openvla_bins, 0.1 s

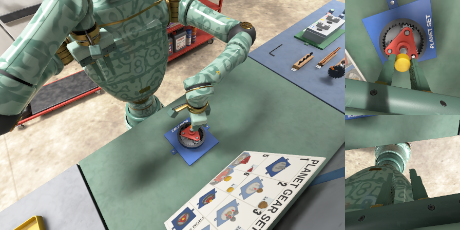R -212 -132 534, 4 55 84, -72 59 -35, 27. L 84 37 641, 5 54 84, -14 -83 54, 27. Base. Camera 690, -4 -55 -84

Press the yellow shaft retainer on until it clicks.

128 128 128 128 128 128 63 127 128 128 128 128 128 1 128 128 128
